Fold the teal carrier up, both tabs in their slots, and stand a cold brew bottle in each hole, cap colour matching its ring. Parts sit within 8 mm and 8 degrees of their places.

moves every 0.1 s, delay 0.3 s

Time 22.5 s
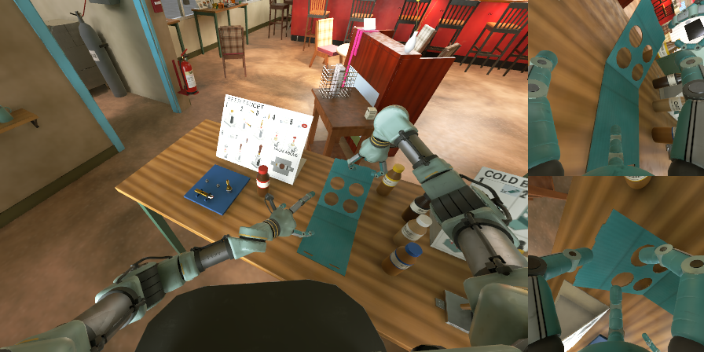C547 R595633388511597521457524413062t500461640i534519641m466519641e602587307 L532651350569536562531407519142t500582647i571459647m429459646e428627281

R506521505496501502500 L500511498
R501519497 L500510498
R496514489 L500510498
R490499480 L499508498
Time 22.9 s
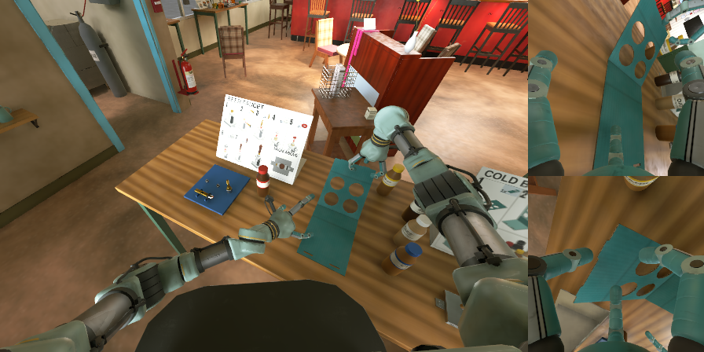C547 R598640392505599511454513412062t500461641i534519641m466519641e592582314 L532654350571536561532407518142t500582647i571459647m429459646e428627281

R486480473 L499509498m500497500
R483465467501500499500 L499507499
R480458461503500499500 Lm498493499
R478457456504500498500 Lm497492498
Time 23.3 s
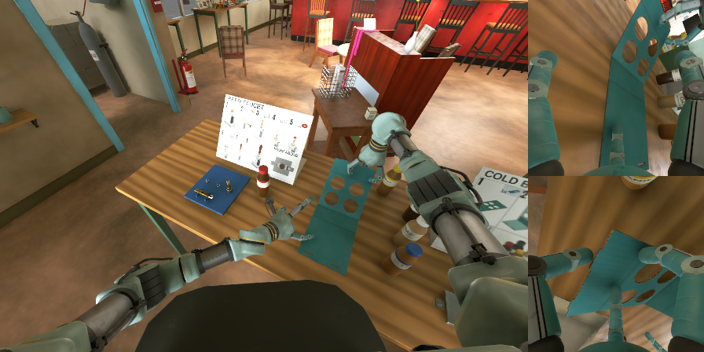C547 R598645390505599510454511412062t500461641i534519641m466519641e595586312 L533657350572536560531407518142t500582647i571459647m429464647e429627281

R474458449505500497500 Lm498488497
R471462444504500497500 Lm498486497
R468467440 Lm498485496
R467474437499500501500 Lm497484496
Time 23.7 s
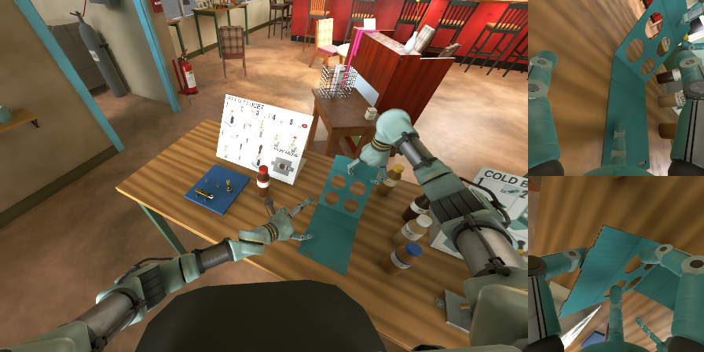C547 R592633379507599514454515413062t500461641i534520641m466519641e607588302 L533658350572536559531407519142t500582647i571459647m429468648e429627281

R466480435496500502500 Lm496486496
R467486435491500505500t500501501 Lm496485495
R468490437485500508500 Lm495484495
R469494441480500510500 Lm495483494
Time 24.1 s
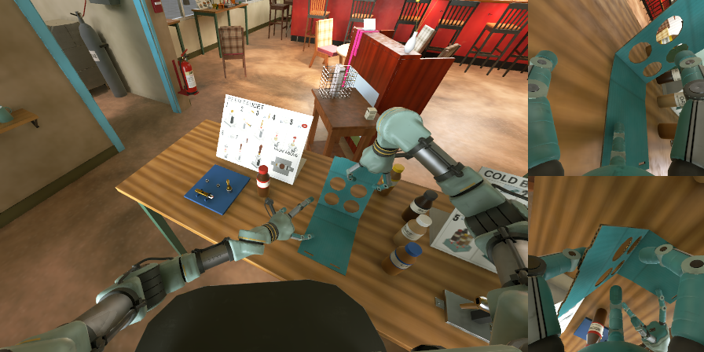C547 R582623361509598517454519413062t500460641i534520641m466519641e618583295 L533658350572535559530407519142t500582647i571459647m430466648e429627281

R471499444477500511500t500502500 Lm495482494
R472505447476500512500 Lm495482494
R474510450476500512500t500502499 Lm495481494
R476517455476500513500 Lm495480493
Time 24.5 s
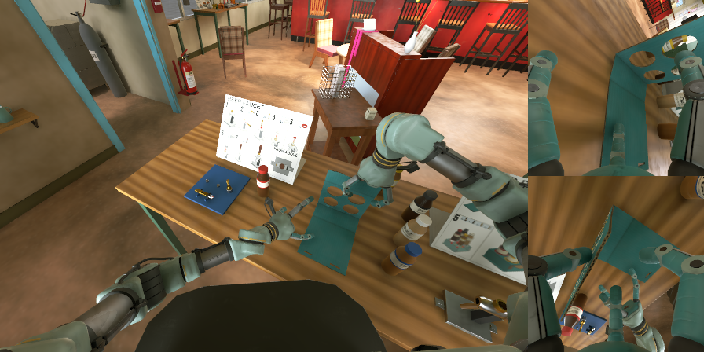C547 R572620342501600503454503411062t500460642i534520641m466519641e622577293 L533658350572535560530407519142t500582647i571459647m429465648e429627281

R479523461476500513500 Lm495480493
R484527469477500513500e492524497 Lm495479492
R488531477477500512500 Lm495478492
R492533485477500512500
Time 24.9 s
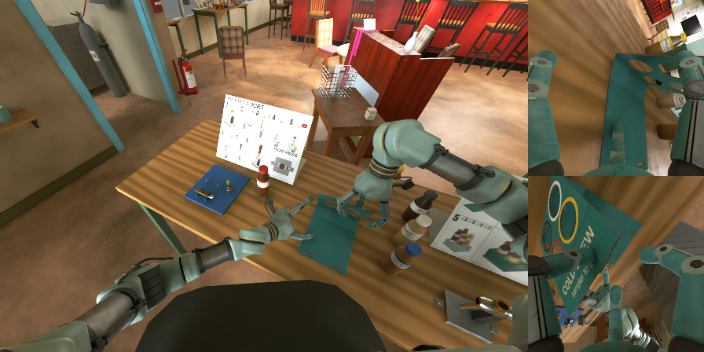C547 R565623328490598481455479413062t500461641i534520641m466519641e623577293 L533658350572535559530406519142t500582647i571459647m429464648e429627281

R494535490477500512500 Lm494478491
R496529494481500510500 Lm494478491
R498519497t500499500 Lm493477491
R499509498
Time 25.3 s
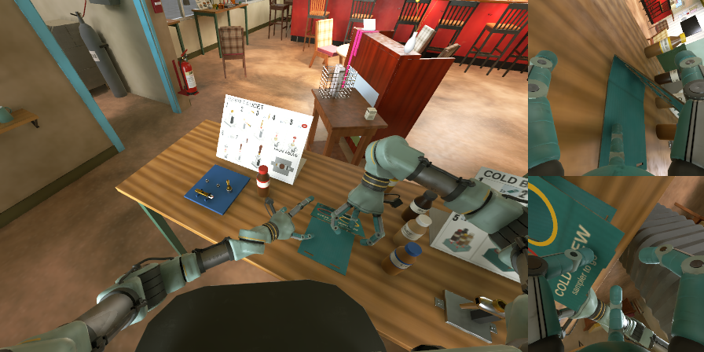C547 R561632319478587457460452422061t500462641i534520641m466519641e620585292 L533657350572535560529406519142t500582647i571459647m430462647e429627281

R499502499498500501500t500498500 Lm493477491
Lm493477490
Rt500498500
Lm493476489
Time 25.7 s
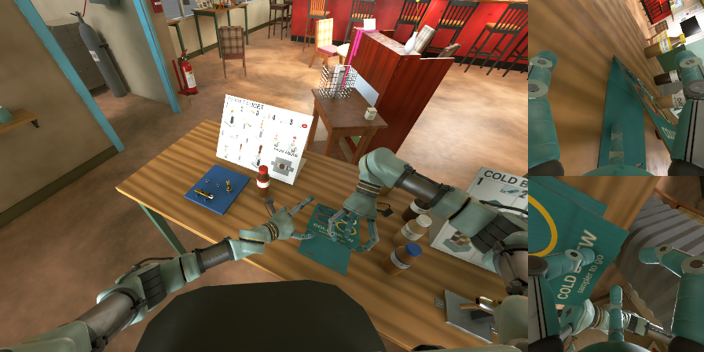C547 R560640317471577443465436432061t500463640i534520641m466519641e617590292 L533657350572535560529406520142t500582647i571459647m430461648e429627281

R503508505t500498501
R508524516499501500500 Lm492476488
R511534522
R510535521
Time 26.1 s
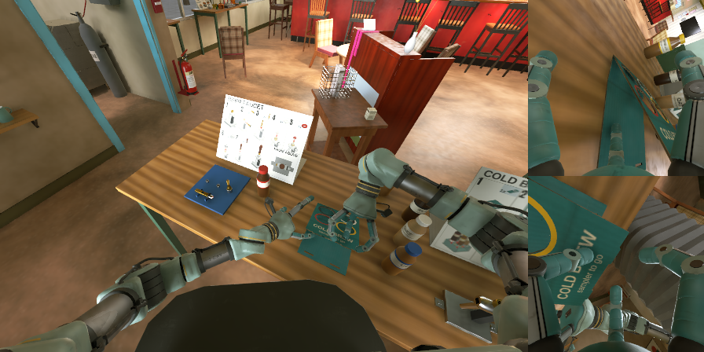C547 R560640317470576443465435432062t500461640i534520641m466519641e616590293 L533657350572535560529406520142t500582647i571459647m430461648e429627281

R507529514 Lm491476488
R503523505
R499516497500500500500t500501499i495497494m504498494
R495509491498500501500 Lm492476489
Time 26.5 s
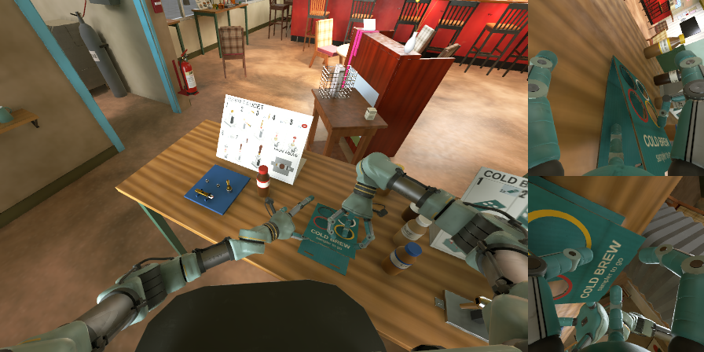C547 R563649323469575442465434433062t500461641i534520641m466519641e612594295 L533657350572535560529406520142t500582647i571459647m430460647e430627281

R492502486497500502500i496497494m504497494
R490497482t500502499i499500500m501499500
R490492482500500500500t500506498i496498500m505497500
R491488484503500498500t500510496i491495497m509495497 Lm491476488
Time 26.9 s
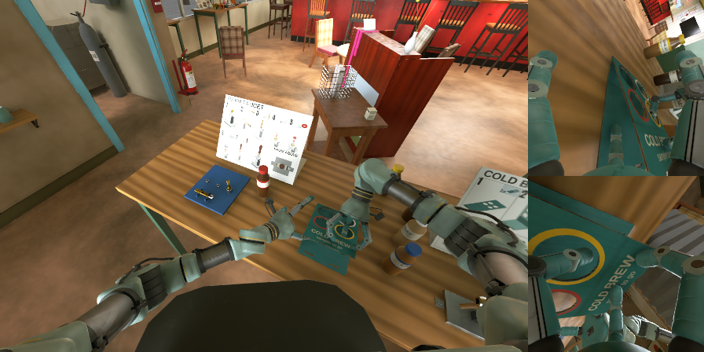C547 R563655323469575441465433434055t500461640i529517635m470517635e609597295 L533657350572535560529406520142t500582647i571459647m429460646e430627281

R491484483508501496500t500511495i488493494m512493494
R488480478513500493500i491495495
R486481475516500492500t500506496i495497496m505497496e518496481 L497508498503500504500m492476489
R486487477517500492500t500504495i500500499m500499500 Lm494477490
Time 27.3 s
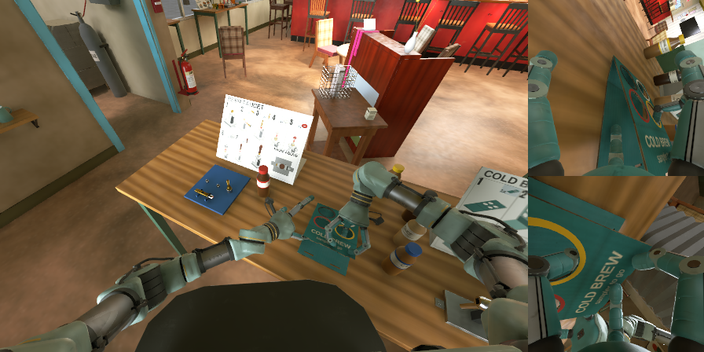C547 R560652317470576442464435433038t500469637i521512632m478513632e613597291 L533657350573535560528406520142t500582647i571459647m428459646e430627281

R487493481516500492500t500502496i503501502m497501502 Lm496478491
R489498484515500492500t500501497i505502503m496502503 Lm498479492
R490501486514500492500t500500498i505503503m495503503 Lm499479492
R491504486514500493500t500500499i505503503m495503503
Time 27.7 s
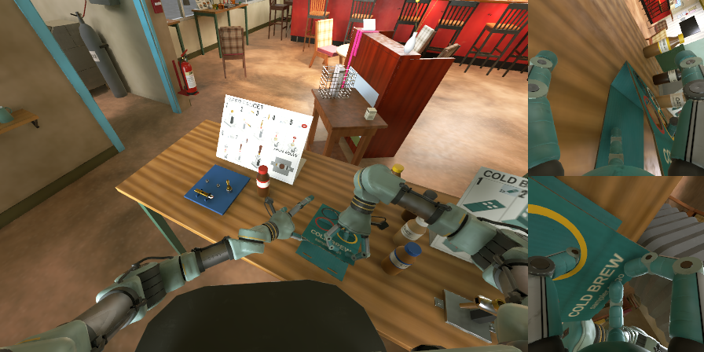C547 R557649312476586455459448425030t500471634i517510629m483510628e617596287 L533657350573535559528406520142t500582647i571459647m424457645e429627282

R491506486515499492500i505503503m495503503 Lm500479493
R491507486515499492500t500501499 L497509499m501479493
R493506488513499493500 Lm502480494
R495503492 Lm503480494
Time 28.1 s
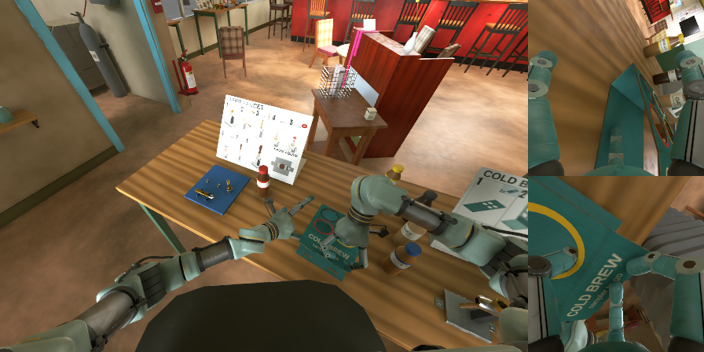C547 R554650308483593468456463418035t500469633i519512629m480512629e619597284 L533657350573535559528406521142t500582647i571459647m425457645e429626282

Rm497501502 Lm503480494
R499499499503500499500t500501499i504501503 Lm503480494
Lm504480495
hold
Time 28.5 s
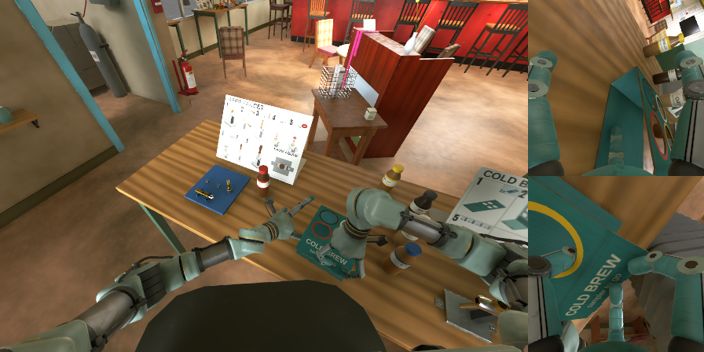C547 R553652305489597478454476414038t500468633i520513630m478513630e619599282 L533657350573535558528406521142t500582647i571459647m426458645e429626282

Lm505480495
R498500498504502498500 Lm505481495
R496502496509505495500i505502502m497502501 Lm506481496
R493504493513506493500t500501499i506503502m495502501
R492505490516505492500i506504502m495502501 Lm507481496
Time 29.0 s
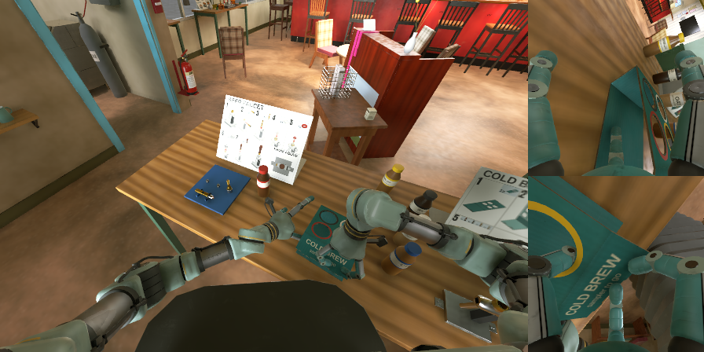C547 R553652305489597479454477414039t500467633i521513630m478513631e619599281 L533657350573535558528406521142t500582647i571459647m426458646e429626282

R491506489517503492500i506504503m496502502 Lm507481496
R492507488518501491500i506503503m496502502e489519494 Lm508481497
R494508491519501490500t500501499i495497502m506496501
R497508495522501489500i492495502m510494501
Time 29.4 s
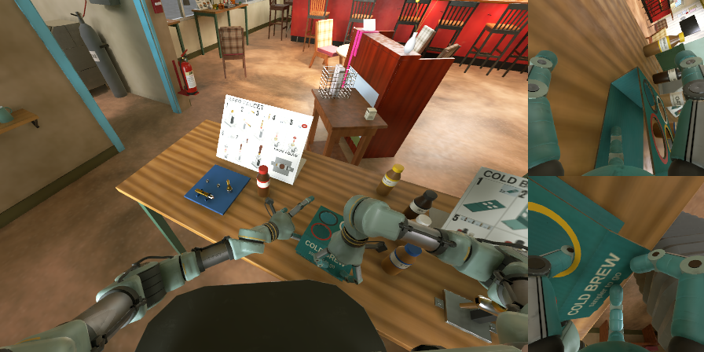C547 R551654303495599492449490415045t500466634i524514630m474515631e618602280 L533657350573535558528406521142t500582647i571459647m427458645e429626282

R500507500524501488500i491495502 Lm509481497
R502507503525501487500t500503499i499499501m501499500
R503506505525501487500t500507497i500499498m501499497
R503505505525501487500t500510496i497497496m504497495 Lm509481497
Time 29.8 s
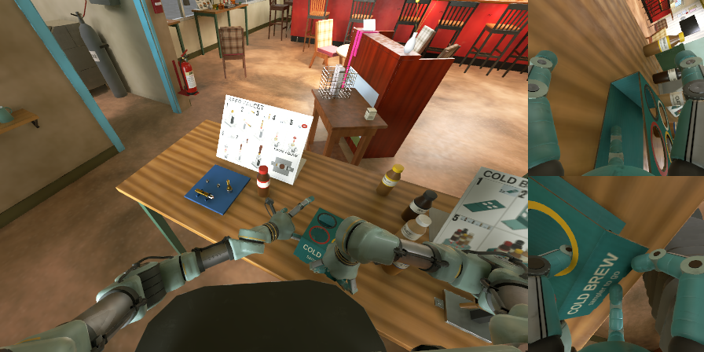C547 R550657302503600508448509415043t500465634i523514632m477513633e615606279 L533657350573535558528406521142t500582647i571459647m427458646e429626282

R503506506526501487500t500511495i494495495m508496494 Lm510482498
R503507505526501487500m506497496
R503506504522501488500t500510497i493494498m506496498
R501504501515501492500
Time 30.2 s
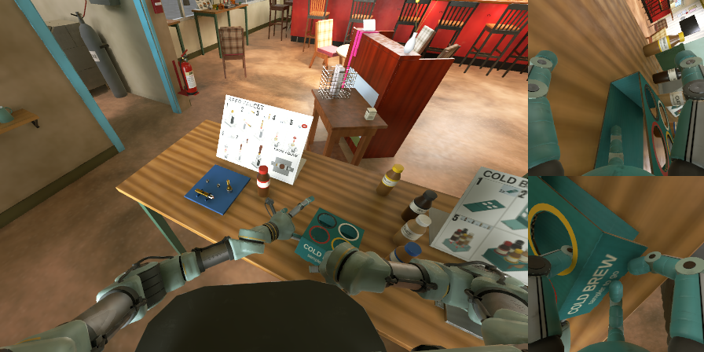C547 R551659304516593532450536421035t500468633i519513630m482510631e610613277 L533657350573535558528406521142t500582647i571459647m427458646e429627282

Rt500508498m504497500 Lm510481498
Rt500508497i497496500m504497499 Lm511481498
R500499499t500508497i496496500m504496499
Rt500508497m504496499 Lm511482497
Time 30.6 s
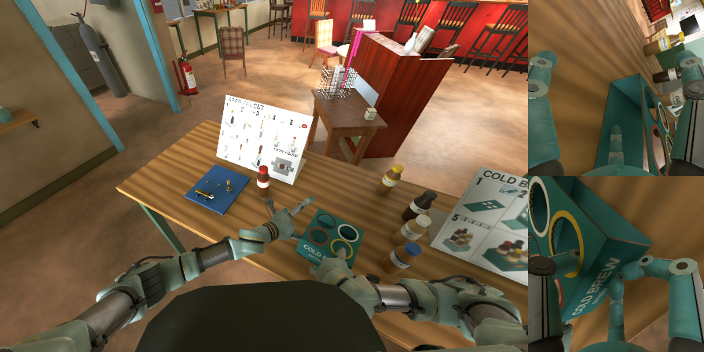C547 R552661307527580553456559433017t500476631i511508627m489507627e605620271 L534657350573535558528406521142t500582647i571459647m428459646e429626283

Rt500508498i496496500m504497500
Rm503497500 Lm511482497
Ri498497500m502498501
Rt500503499i500499501m500499502
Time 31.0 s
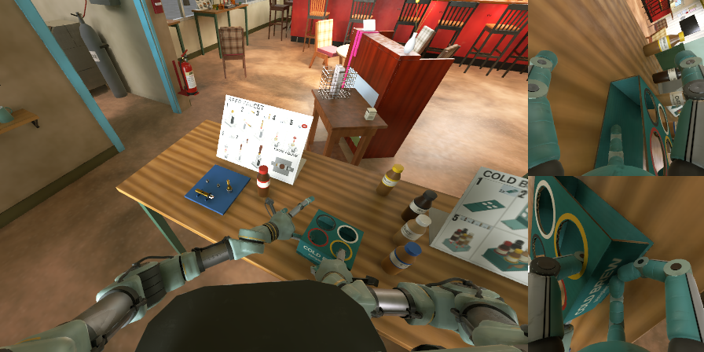C547 R552661307528579554456561434009t500481631i508506627m493505627e605620271 L534658350573535558528406521142t500582647i571459647m428459646e429626283

Rt500502499i502500501m498500502 Lm512482498
Rt500501500i503500502m497501503
R501503499501499498500i504501502m496501503
R502508501503498498500t500501499m496501503 Lm512482499
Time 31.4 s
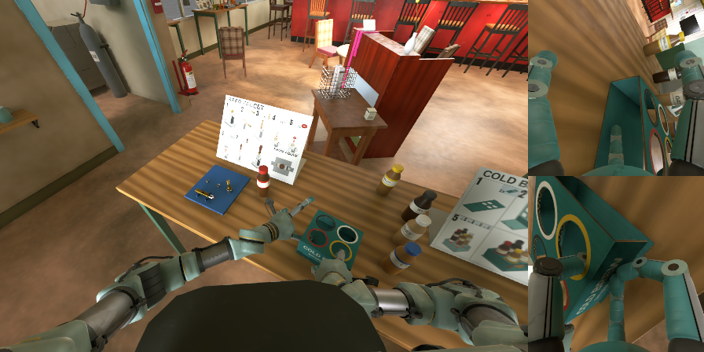C547 R552661307528579554456561434008t500482632i507506629m494505628e605620271 L534658350573535558528406521142t500582647i571459647m428459646e429627282

R502510501t500501499i503501502m496501502
R502509501t500500499i503500502m496501502
R501506501503500498500i503500502
R501503501503500497500
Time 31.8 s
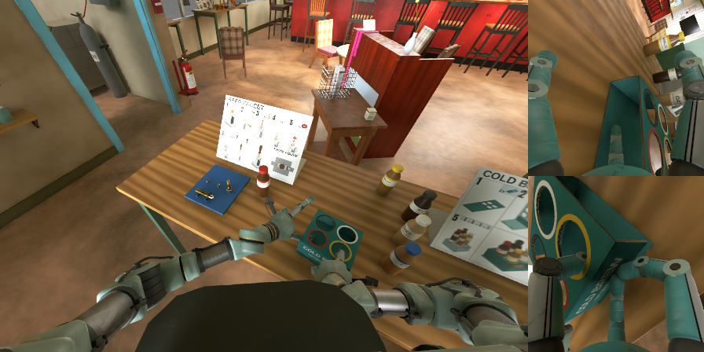C547 R552662307528578555457562434011t500481633i509507630m492506630e605620272 L534658350573535558528406521142t500582647i571459647m428459646e429627282

R501502501504500497500
R502501501505500497500
R502502501505500497500t500503499 Lm512481498
R502502502505500496500t500504498i502500502m500499501
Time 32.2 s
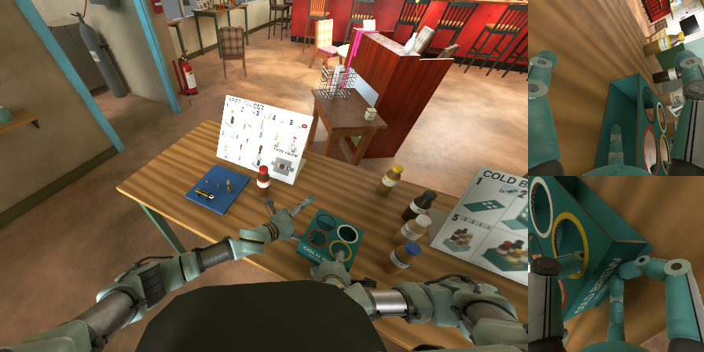C547 R553664308529576558458564436015t500478633i510507630m490507631e605619273 L534658350573535558528406521142t500582647i571459647m429459647e429627283

R502502502505500496500i501499502
R502501502506500496500t500505498
R502501502506500497500m501499501
R502501502506500497500
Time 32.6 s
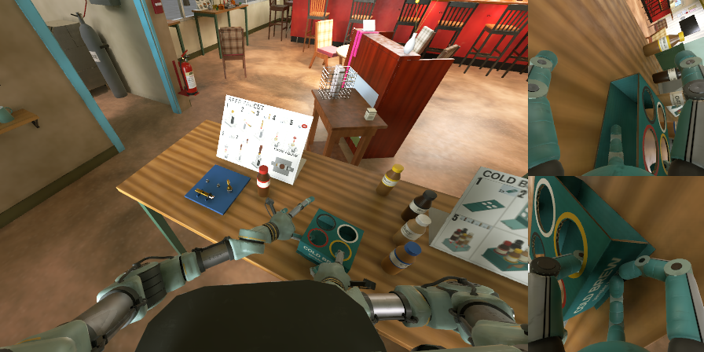C547 R553665308532572561461569439015t500478634i510507629m490507630e604621272 L534658350573535558528406521142t500582647i571459647m429459647e430627283

Rt500504498m500499501
R502500502i502499502
Rt500503498i502500502m499499501
hold
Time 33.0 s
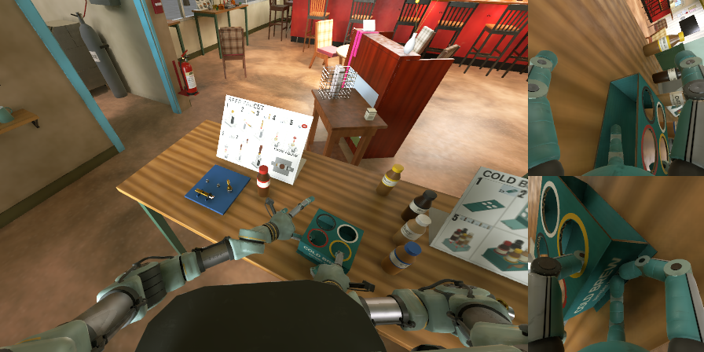C547 R554665309534568565463573443015t500478634i510507630m490507631e604622271 L534657350573535558528406521142t500582647i571459647m429459647e430627283

hold
R500500500499500500500t500505497i501499501m501498500
R500501499497500502500t500510494i495495497m507495496
R499501498495500503500t500515491i489492492m513491491 L496507502
R499502497495500504500t500517489i485490489m516489487 L496505502
R499503497495500504500i489492491m512491490 L496503502
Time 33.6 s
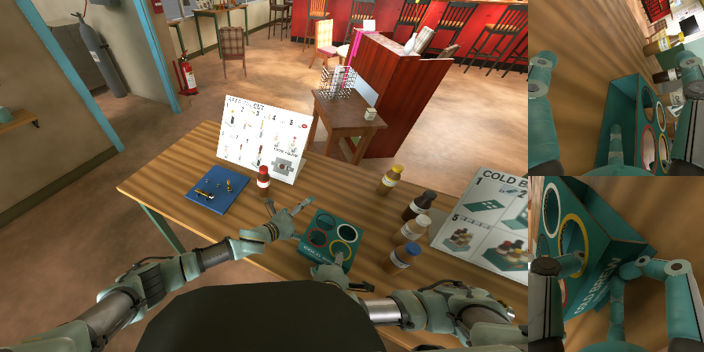C547 R554665309534568565464574443016t500478634i510508629m490507630e604622271 L534657350573535558528406521142t500582647i571459647m429459647e430627283

R499503496496500503500m511492491 L496500502m511482497
R499501497t500511495i493495496m507495495 L496499502
R499499497500501500500t500506499i501500502m499500501 L495498502
R499496497t500503501i507503505m493504505 L495499502
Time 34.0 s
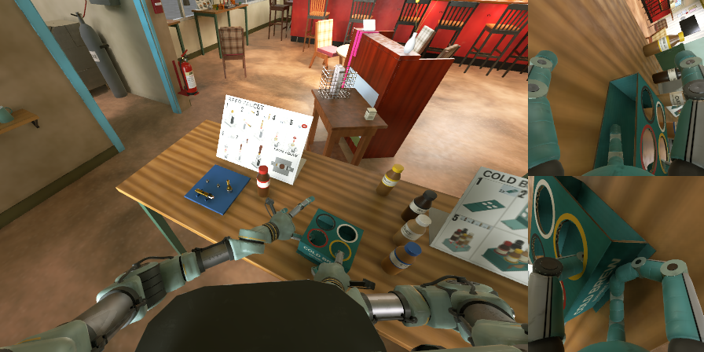C547 R554666309531573561461568439007t500482631i507505627m494505628e605620273 L534657350573535558528406521142t500582647i571459647m430458647e429627282

R499494497t500502501i508504506m492504505e498503499 Lm508486498
R499494497501500499500t500503500i509504506m491504505 Lm506488498
R499493498t500504499i508503505m493502503 Lm505489498
Rm498500501 Lm504490498
